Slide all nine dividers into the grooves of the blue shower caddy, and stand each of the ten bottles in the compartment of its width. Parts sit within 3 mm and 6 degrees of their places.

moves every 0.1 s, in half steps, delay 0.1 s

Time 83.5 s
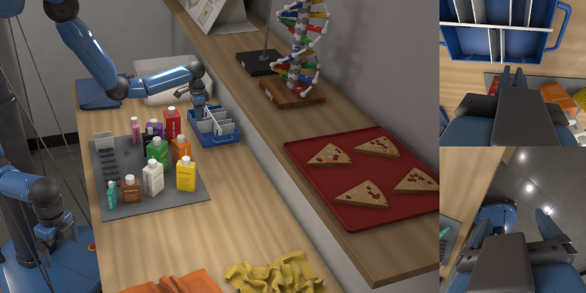C537 R395751460500600500455500411094e337716509 L486758650506600502518500402014e409710627

L436466420499522492500
L434468422499520494500
L432470422501518494500
L430474423499516494500
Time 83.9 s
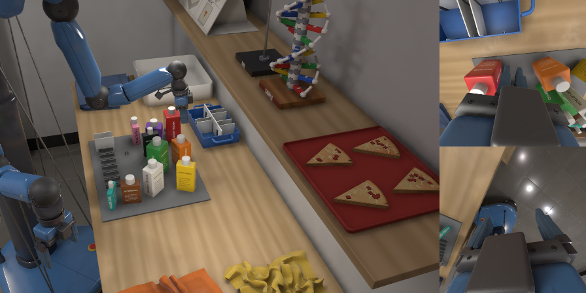C537 R395751460500600500455500411094e337716509 L472750633513599501503500400014e392716619

L426476423499516494500
L423480426499514496500
L421484426499512496500
L419490428497512496500
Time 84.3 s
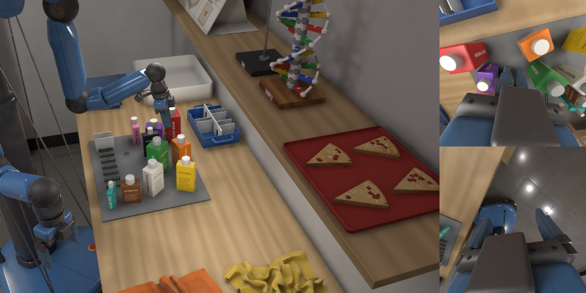C537 R395751460500600500455500411094e337716509 L456745617517599499492501400014e374718615

L416498433497512496500
L412508438499512496500
L409516442499512496500
L410526448497512496500
